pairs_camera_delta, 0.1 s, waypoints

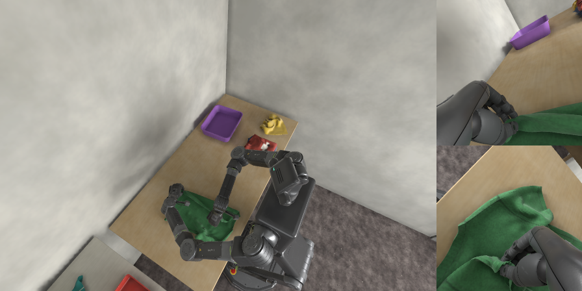R 4 439 1361, 17 20 96, -53 84 -8, 0, tips 15 41 125, 21 56 127, 3 55 125, -13 56 122, -29 56 110. L -235 295 1471, 14 29 95, -1 96 -29, 2, tips 15 -39 124, 21 -55 126, 4 -56 125, -12 -53 122, -29 -58 110. Base. Camera 1383, 0 -60 -80

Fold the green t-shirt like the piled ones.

R: position x=+0 y=+1 z=-2 rotation rx=-3.0 ry=-0.7 rz=+0.5 grip=+34 thumb thumb_x=+0 thumb_y=-19 thumb_z=-1 index index_x=+0 index_y=+14 index_z=-1 middle middle_x=+1 middle_y=+16 middle_z=+0 ring ring_x=+0 ring_y=+14 ring_z=+0 little little_x=+1 little_y=+13 little_z=-1 | L: position x=-1 y=+0 z=-1 rotation rx=-3.9 ry=-1.3 rz=+0.9 grip=+33 thumb thumb_x=+0 thumb_y=+18 thumb_z=+0 index index_x=+0 index_y=-15 index_z=-1 middle middle_x=+0 middle_y=-14 middle_z=+0 ring ring_x=+0 ring_y=-17 ring_z=+0 little little_x=+2 little_y=-14 little_z=-1 | base forward=+0 left=+0 turn_left=+0.0
